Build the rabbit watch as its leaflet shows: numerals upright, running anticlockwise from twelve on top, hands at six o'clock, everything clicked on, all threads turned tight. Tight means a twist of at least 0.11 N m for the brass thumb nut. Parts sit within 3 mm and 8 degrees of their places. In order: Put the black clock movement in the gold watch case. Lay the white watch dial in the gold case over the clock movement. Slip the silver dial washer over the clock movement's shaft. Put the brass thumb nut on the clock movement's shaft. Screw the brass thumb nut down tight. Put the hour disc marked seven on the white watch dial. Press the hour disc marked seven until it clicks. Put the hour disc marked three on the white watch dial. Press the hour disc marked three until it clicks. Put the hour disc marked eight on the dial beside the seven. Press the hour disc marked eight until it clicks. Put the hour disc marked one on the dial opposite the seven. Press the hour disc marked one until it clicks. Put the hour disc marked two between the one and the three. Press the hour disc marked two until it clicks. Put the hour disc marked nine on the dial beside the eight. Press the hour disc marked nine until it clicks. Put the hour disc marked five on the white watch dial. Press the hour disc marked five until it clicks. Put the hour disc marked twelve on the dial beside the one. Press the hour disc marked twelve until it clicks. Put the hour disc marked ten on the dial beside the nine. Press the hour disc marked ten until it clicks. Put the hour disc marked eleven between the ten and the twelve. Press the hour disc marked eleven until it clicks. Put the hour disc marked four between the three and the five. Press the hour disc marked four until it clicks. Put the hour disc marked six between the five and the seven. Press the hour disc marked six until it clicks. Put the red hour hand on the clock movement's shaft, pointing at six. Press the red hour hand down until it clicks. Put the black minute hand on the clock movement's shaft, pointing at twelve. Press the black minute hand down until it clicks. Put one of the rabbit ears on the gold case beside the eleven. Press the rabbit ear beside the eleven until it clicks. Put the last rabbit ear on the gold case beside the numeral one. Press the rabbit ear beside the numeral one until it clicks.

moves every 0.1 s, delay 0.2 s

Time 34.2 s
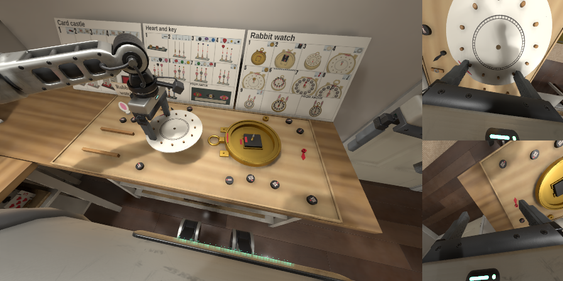C553 R595568290500600500410500544110e631535231 L462586329500600500484500401100e397532298 E510553

L559499492500478499500
L559500492500478499500
L559501492500478499500
L558501491500478500500
L557502491500478500500
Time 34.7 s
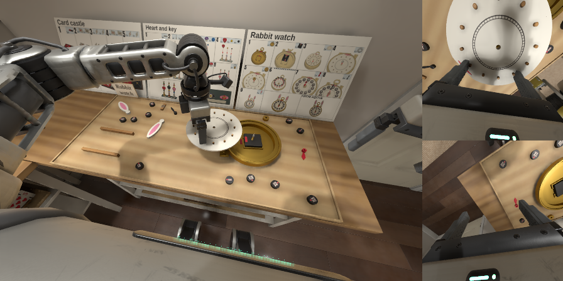C553 R595567290500600500410500544110e631535231 L495586325500600500527500404100e424534314 E510553

L555503492501479499500
L546506494501483499500
L534508496500487499500
L518510498500492499500
L505510500
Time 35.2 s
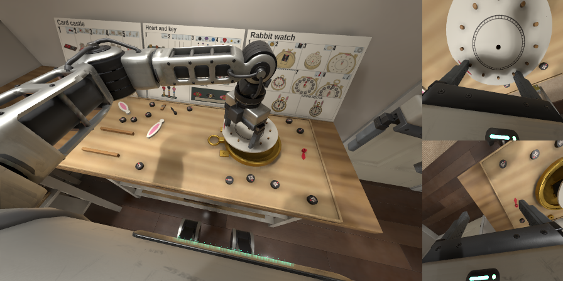C553 R595567290500600500410500544110e630535231 L526588321499600500563500423100e456536317 E510553

L500506501
L500503501
L500501500
hold
hold
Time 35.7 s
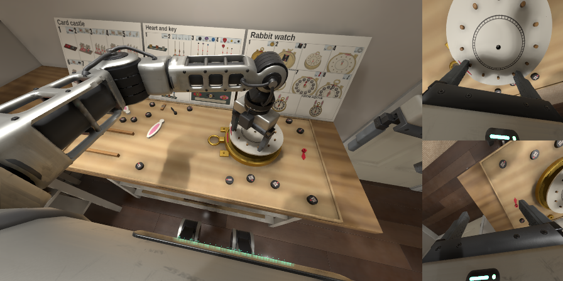C553 R595567290500600500410500544110e631535231 L529591321500600500567500426100e457538317 E510553

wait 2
L500502500
L500504500
L500508500
L500510499
L500510499
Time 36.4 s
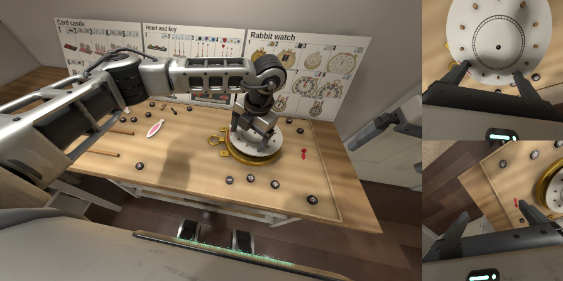C553 R595567290500600500410500544110e631535231 L529593321500600500567500426100e457538317 E510553

L500509500
L500508501
L500508500
L500507500
L500506500
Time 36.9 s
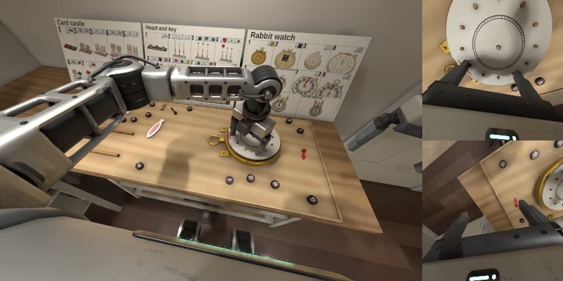C553 R595567290500600500410500544110e631535231 L529599320500600500567500426100e457541316 E510553

L500504500
L500503500
hold
hold
hold
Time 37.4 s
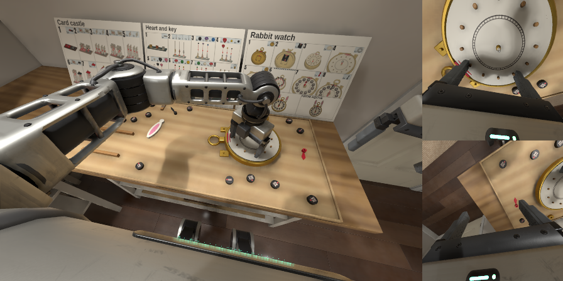C553 R595567290500600500410500544110e631535231 L529601320500600500567500426100e457542316 E510553

L500501500500500500510
hold
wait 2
L500497500
L500490500
L500483500
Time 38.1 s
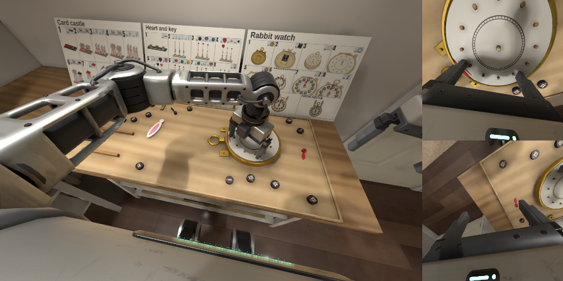C553 R595567290500600500410500544110e631535231 L529601320500600500567500426110e457543316 E510553

L500479500
L500483500
hold
hold
L500500500
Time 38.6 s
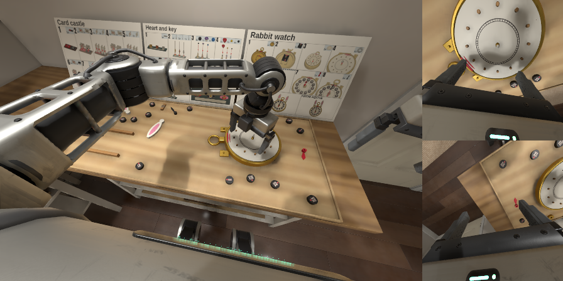C553 R595567290500600500410500544110e631535231 L529593321500600500567500426110e457539317 E510553

hold
hold
L493499505500499500460
L484499511500497500460
L472499520500494500460
L462498527500491500460
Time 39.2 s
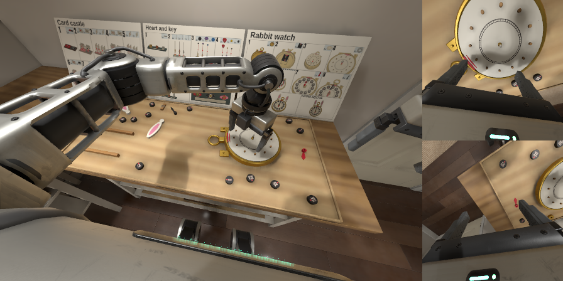C553 R595567290500600500410500544110e630535231 L526592323500600500568500427074e454538317 E510553

L454498531500490500460
L451498533500489500488
L451499534500489500500
L451499535500489501500
L451499535500489501500
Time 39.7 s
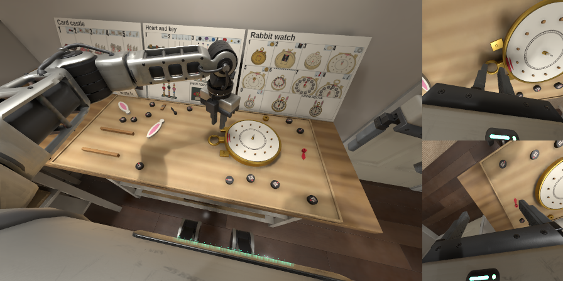C553 R595567290500600500410500544110e631535231 L504591338501600500580500440024e437537317 E510553

L450499535500489500500
L450501534500489500500
L451502534500489500500
L451502534500489500500
L451503534500489501500
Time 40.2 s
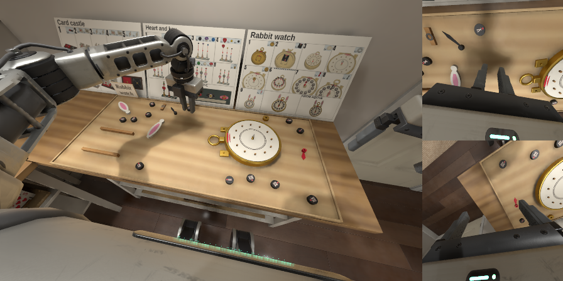C553 R595567290500600500410500544110e631535231 L474591358500600500592499460024e418536312 E510553

L452505534500489501500
L455508532501490500500
L463512525501492500500
L473515518501494501500
L487515510
